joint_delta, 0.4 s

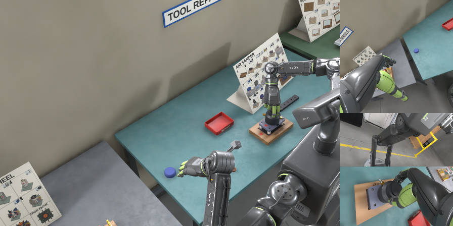R joints 105 64 -117 87 -48 90 67, 391 -345 998, 0 -1 -100, -64 77 -1, 45, tips 16 15 125, 24 75 125, 7 76 125, -10 43 56, -22 42 51. L joints 96 88 -39 130 103 -106 44, 291 340 1249, 0 0 -100, -100 0 0, 96, tips 15 12 123, 21 -106 124, 4 -106 125, -13 -107 122, -28 -104 102. Torso joints 470. Base. Camera -199 862 2266, 55 -47 -69, -72 -69 -10

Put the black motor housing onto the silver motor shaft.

R527663506641446249906485t500526495i498488498m500490497r500500500l500500500 L499499499499498500499500t500500500 B500500500
